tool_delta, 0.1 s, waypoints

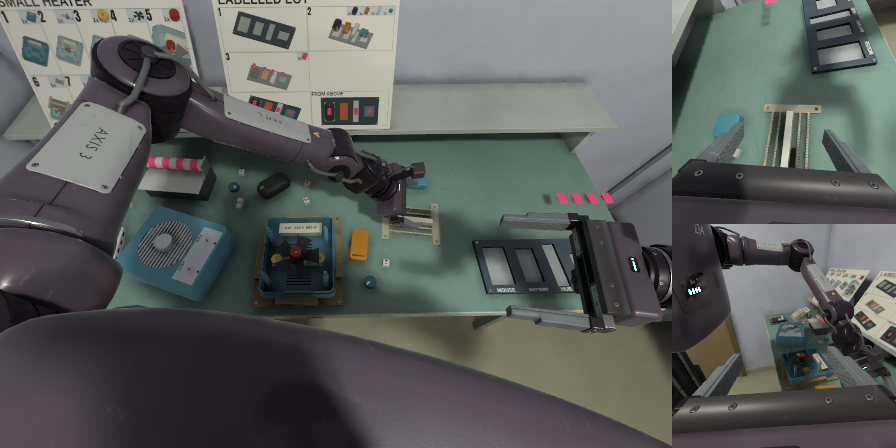R 222 341 141, -96 21 19, 19 -4 98, 110. L 186 593 402, 66 73 15, -7 26 -96, 102. Base. Camera 703, 0 86 50, 100 0 0

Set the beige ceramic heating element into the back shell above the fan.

R500500500500500500500 L494499517486511490500 B500501500
